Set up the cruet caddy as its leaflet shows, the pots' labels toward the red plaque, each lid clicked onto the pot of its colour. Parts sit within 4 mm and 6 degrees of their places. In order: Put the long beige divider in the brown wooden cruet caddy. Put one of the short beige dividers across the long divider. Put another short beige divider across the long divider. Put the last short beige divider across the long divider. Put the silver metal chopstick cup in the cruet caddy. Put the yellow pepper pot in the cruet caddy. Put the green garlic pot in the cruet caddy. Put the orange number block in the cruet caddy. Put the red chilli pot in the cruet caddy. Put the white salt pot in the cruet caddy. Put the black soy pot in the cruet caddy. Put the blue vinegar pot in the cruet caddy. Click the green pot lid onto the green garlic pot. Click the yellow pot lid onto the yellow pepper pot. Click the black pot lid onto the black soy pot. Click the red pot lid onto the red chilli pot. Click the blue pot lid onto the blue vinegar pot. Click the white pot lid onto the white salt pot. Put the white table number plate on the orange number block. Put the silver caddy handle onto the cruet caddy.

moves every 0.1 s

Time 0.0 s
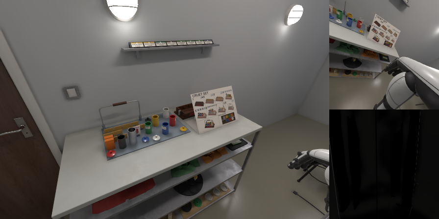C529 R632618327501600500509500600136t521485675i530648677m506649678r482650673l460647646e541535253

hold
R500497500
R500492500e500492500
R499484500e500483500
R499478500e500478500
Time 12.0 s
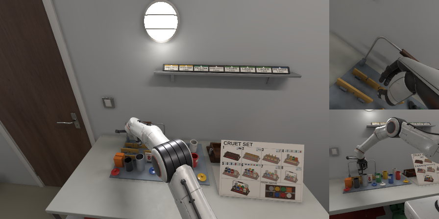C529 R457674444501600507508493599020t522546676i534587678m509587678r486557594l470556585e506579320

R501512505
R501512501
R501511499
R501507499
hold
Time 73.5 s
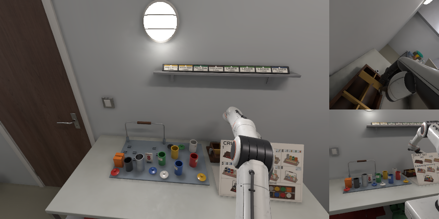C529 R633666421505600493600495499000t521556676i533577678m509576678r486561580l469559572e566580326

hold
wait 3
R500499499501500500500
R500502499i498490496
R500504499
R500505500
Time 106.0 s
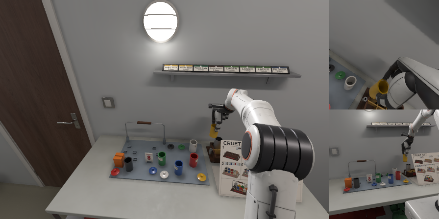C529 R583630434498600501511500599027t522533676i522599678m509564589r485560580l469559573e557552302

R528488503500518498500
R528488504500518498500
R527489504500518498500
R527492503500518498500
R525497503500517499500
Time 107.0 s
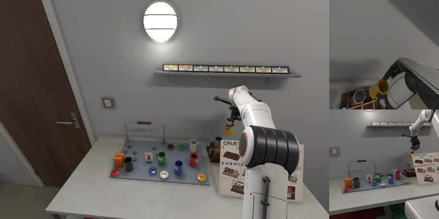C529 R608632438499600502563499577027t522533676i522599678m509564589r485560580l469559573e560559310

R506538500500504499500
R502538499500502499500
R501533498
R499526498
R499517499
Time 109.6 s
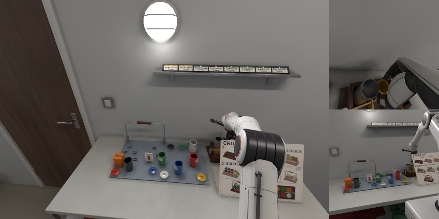C529 R610669438501600502567498574027t521533677i522599678m509564589r486561580l469559572e562567317

R500502499
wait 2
Rt501509498i501491498
Rt501500500i500499500
Rt500499500i500501500
Rt500498500i500501500
Rt500498500i500502500
Rt500497500i500502500
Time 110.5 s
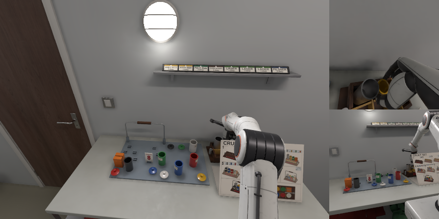C529 R611669439501600502567498574031t521530677i521601678m509564589r486561580l469559572e562568318

Rt500495500i500507500m500498506r500499502l500500503
Rt500497500i500505500m500499508r500497509l500499505
Rm500500508r500499507l502496506
Rm500500508r500499504l501498507
Rm499499507r500500503l500500504
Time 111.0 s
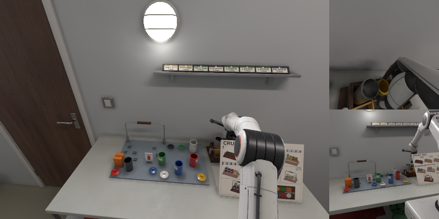C529 R611669439501600502567498574037t521526677i521607678m509563599r486559587l470556579e562568318

Rm499499506l500501504
R500494499r500500503
R500485499r500500503
R498476499r500500503l501499501
R494471498l501499501
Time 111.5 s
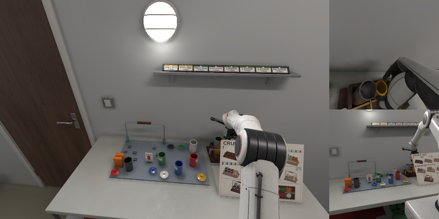C529 R610664438501600502567498574037t521526677i522607678m508562605r486558592l469556583e562566316

R488470496r500499502
R481473495
R473479493499499500500
R464484491
R457490489
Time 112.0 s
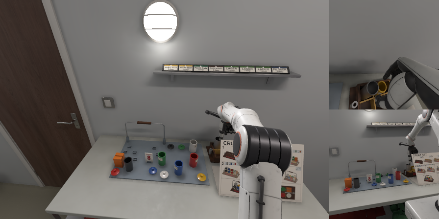C529 R598651436501600502567498574037t521526677i522607678m508562605r486557594l470556584e556558310

R453495488
R451499487
R449501487
R450502487499499501500
R449502487
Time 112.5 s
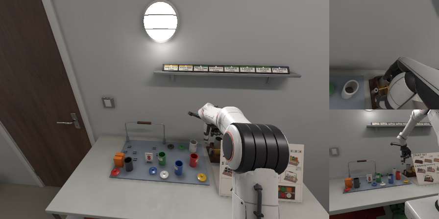C529 R571650429501600502566498575037t521526677i522607678m508562605r486557594l470556584e546551303

R449502487
R450502487
R450502487
R450502487498499500500
R450502487
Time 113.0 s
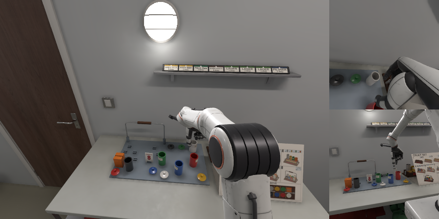C529 R543652423501600501566498575037t521526677i522607678m508562605r486557594l470556584e536548299

R450501487499499501500
R450502487
R452502487
R451503487
R452502488499499501500
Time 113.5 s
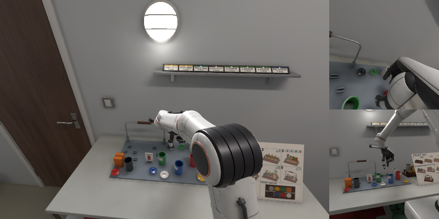C529 R516653416501600501566499575037t521526677i522607678m508562605r486557594l470556584e527548297

R456503489
R462504490
R471506492
R480506494
R489508496
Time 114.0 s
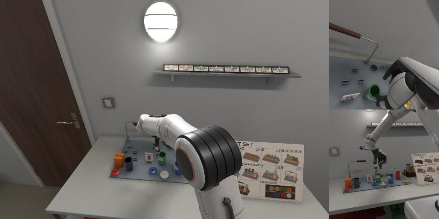C529 R497656412500600501565499576037t521526677i522607678m508562605r486557594l470556584e520551298

R495509497
R500508498
R502505499
R502503499
R501501499
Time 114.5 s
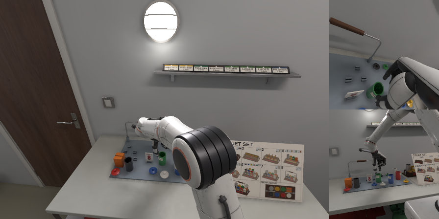C529 R496660411500600500565500576037t521526677i522607678m508562605r486557594l470556584e519552299

hold
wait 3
R502499499
hold
hold
hold
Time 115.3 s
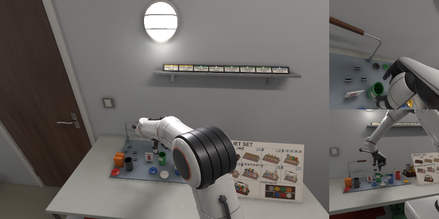C529 R496661411500600500565500576037t521526677i522607678m508562605r486557594l470556584e519552299

R501510499
R500520500
R500522500
R501514499500500500500
R501507498
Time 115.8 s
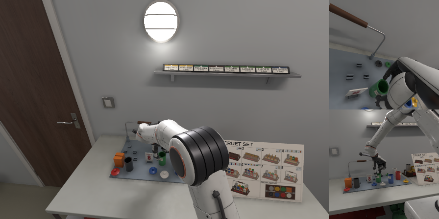C529 R496669411500600500565500576037t521526677i522607678m508562605r486557594l470556584e518554302

R501501499
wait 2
Rt500505500i500494500
hold
Rt500505500i500494500
Rt500504500i500494500
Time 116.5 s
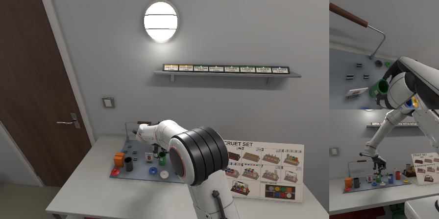C529 R496670411500600500565500576030t521531677i522602679m508562605r486557594l470556584e518555302

Rt500504500i500498499
Rt500502500i500496499
Rt501508499i501490498m500500497r500500497l500500498
Rt501514497i501484497m501500495r500500496l501500496
Rt501516496i501483496r500500496
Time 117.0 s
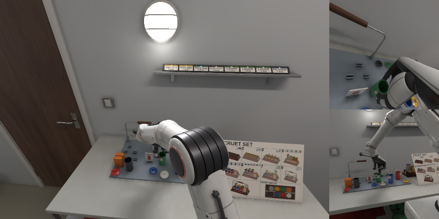C529 R496670411500600500565500576027t521533677i522600678m509562601r486557590l470556581e518555302

R501498499t501517496i501483496m500500495r500500496l501501496
Rm500500496r500500496l501501496
Rm500500496r500501496
Rm500500496r500501496l500501497
Rm500500496r500501496l500501497
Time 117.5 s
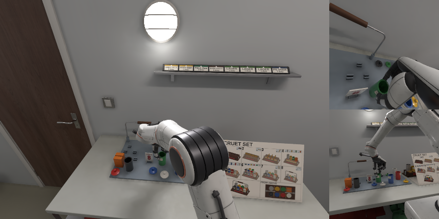C529 R496669411500600500565500576027t521533676i521599678m509562595r486558584l470557576e518554302

R501494499m500500496r499501496l500501497
R501487499m500501496r499501497l500501497
R501486499
Rm500502498r500502498l500501498
R501498499
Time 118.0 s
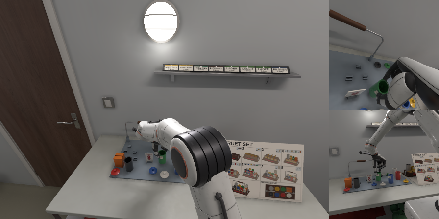C529 R496666411500600500565500576028t521533676i521599678m509564590r486559580l469559572e518553301

hold
hold
R502492506
R504486513
R511480518500499500500
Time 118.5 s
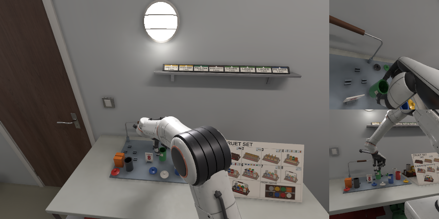C529 R497662415500600500565500576028t521533676i521599678m509564589r486560580l469559572e519554302

R518478520500497500500
R528476520500496500500
R536477518501496500500
R543480514501495501500
R548482511501494501500
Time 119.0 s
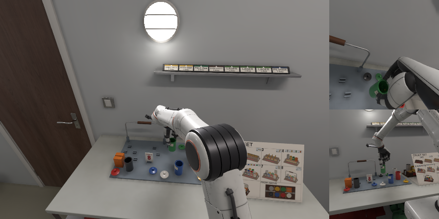C529 R515651425500600499558501581028t521533676i521599678m509564589r486560580l469559572e526552303

R551485507500494500500
R551487505500494500500
R552488504501494500500
R552488504501493500500
R552487504501493500500
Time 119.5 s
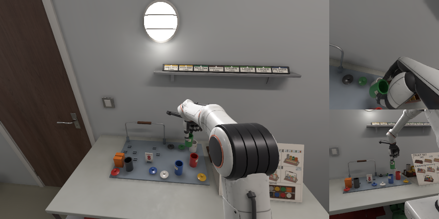C529 R543645429500600499547501588028t521533676i521599678m509564589r486560580l469559572e538549300

R551487504501494500500
R551487505501494500500
R551487505500494500500
R551488504500494500500
R552488504501494500500
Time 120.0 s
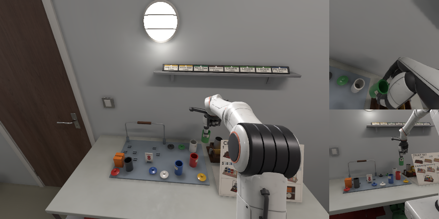C529 R571639432500600499536501593028t521533676i521599678m509564589r486560580l469559572e548549300

R552488504501494500500
R551488505501494500500
R551488505501494500500
R551488505501493499500
R551490504501493499500
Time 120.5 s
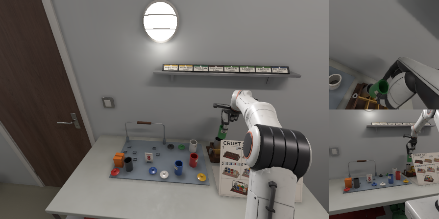C529 R599633435501600499524501597028t521533676i521599678m509564589r486560580l469559572e559555305

R550493504501494500500
R546499503501495500500
R541506503500495500500
R532515503500496500500
R526521502501497500500
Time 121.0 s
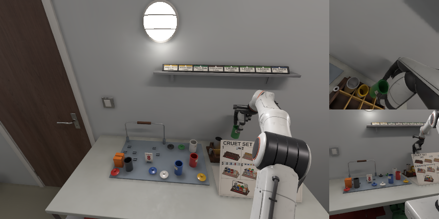C529 R621637437501600498514502599028t521533676i521599678m509564589r486560580l469559572e572567313

R519528501
R513531500501499499500
R506529500
R502524499
R500516498501500500500
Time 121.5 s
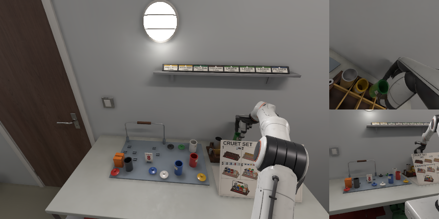C529 R626652438501600499512501599028t521533676i521599678m509564589r486560580l469559572e577573316

R499510499
R499506499
R499504499
R499501499
hold
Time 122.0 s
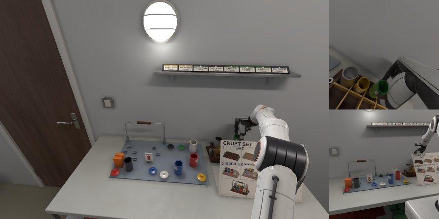C529 R626655438501600499512501599028t521533676i521599678m509564589r486560580l469559572e577573316

hold
hold
Rt500517497i503484497r499501499
hold
R498499499
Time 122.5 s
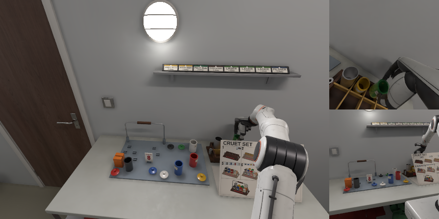C529 R626655438501600499512500599028t519533676i522600678m509564589r485561579l469559572e577573316

hold
hold
hold
R499500498500502500500
R499502498500504500500t503516496r500501500
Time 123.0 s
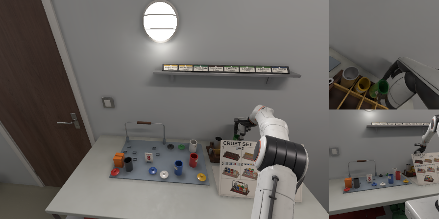C529 R625656438501600499514501599027t519533676i522600678m509564589r485561579l469559572e576573316

R499504498500505499500
R499504498500504499500
R499505498
R499505498500501500500
R499507499
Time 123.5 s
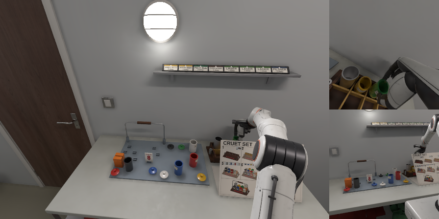C529 R626659437501600499519500598027t520533676i522600678m509564589r486561579l469559572e576572315

R499509499
R499512499
R500512499
R500512499
R500510498
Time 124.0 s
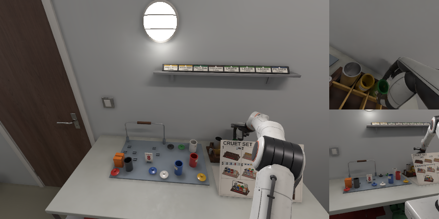C529 R626667437501600499519501598027t520533676i522600678m509564589r486561579l469559572e576574317

R499508499t503516497
R499505499
R499503499
R500501499
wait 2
Rt501508499i500492499
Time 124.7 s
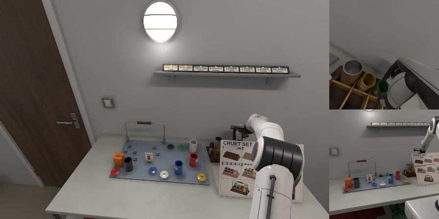C529 R626669438501600499519500598028t521533676i522600678m509564589r486561579l469559572e577575317

Rt499500500i500499500
Rt500499500i500501500
Rt500499500i500502500
Rt500499500i500502500
Rt500498500i500503500
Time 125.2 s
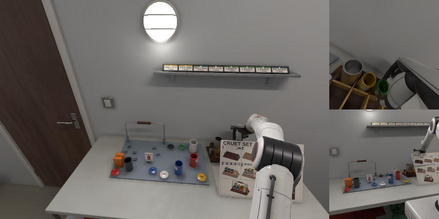C529 R626669437501600499519501598032t521530676i522602678m509564589r486561579l469559572e577575317

Rt500495500i500504500m500498506r500498505l501498505
Ri500504500m500497510l500498504
Rm500498511r500497509l501497508
Rt501500500m500500508r500499506l501499504
Rm500500506r500500505
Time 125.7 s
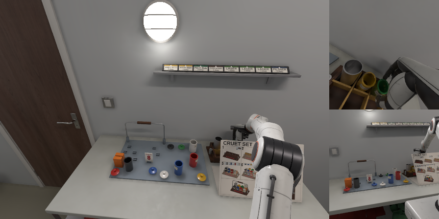C529 R626669437501600499519501598037t521526676i522607678m509562602r486558589l469556580e577575317

Rr500500503l500500502
R499494499r500500503l500500502
R499485499r500500503l500500502
R497476499r500499502l501500502
R494471498r500499502l501500502
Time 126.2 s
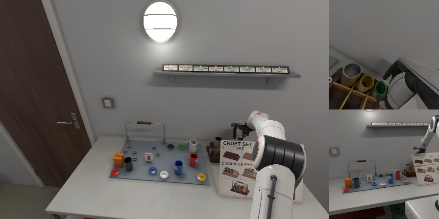C529 R625662437501600499519500598036t522527676i522607678m509561605r486558593l469556583e576573316

R488469498l501500502
R480472496
R470479495
R462484494500499500500
R454489493
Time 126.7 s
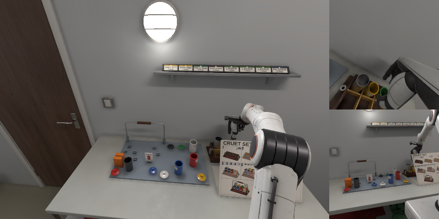C529 R610651435501600500519499598036t522527676i522607678m509561605r486557594l470556584e568563311

R449494491
R448499491499499500500
R448500492
R448501492
R448501491
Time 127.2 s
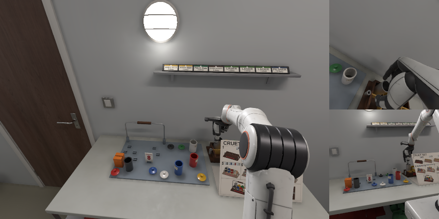C529 R582650431502600500518500598036t522527676i522607678m509561605r486557594l470556584e556553304

R449501491
R448500491499499501500
R448500492
R449501492500499500500
R448501492
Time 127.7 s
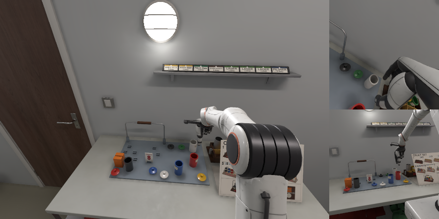C529 R553651427502600500517499599036t522527676i522607678m509561605r486557594l470556584e546548299

R448501491499499501500
R449501491499499501500
R449501492
R448501492
R450501491500499500500
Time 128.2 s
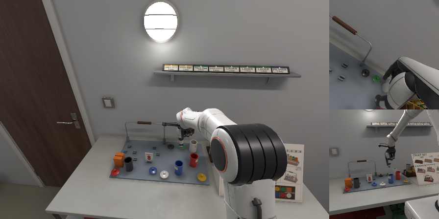C529 R525652423501600500516500599036t522527676i522607678m509561605r486557594l470556584e537547296

R450501491
R449500492500499501500
R449501492
R449501492
R449501491
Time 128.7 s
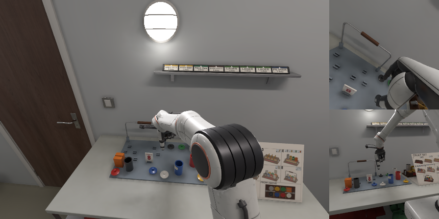C529 R496653419501600500515500599036t522527676i522607678m509561605r486557594l470556584e528548296

R450501491500499501500
R449501491
R450501492500499500500
R450501492
R449501492500499501500
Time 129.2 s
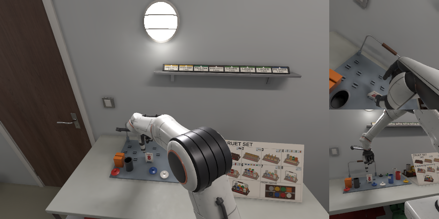C529 R468654415501600500514500599036t522527676i522607678m509561605r486557594l470556584e517552298

R449500491500499501500
R450500491
R450501492500499501500
R451502492500498501500
R455503492
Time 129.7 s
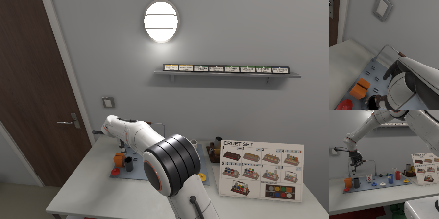C529 R440655411501600500512500599036t522527676i522607678m509561605r486557594l470556584e504560300

R462503493
R470504495
R479506496
R487508497
R495509498
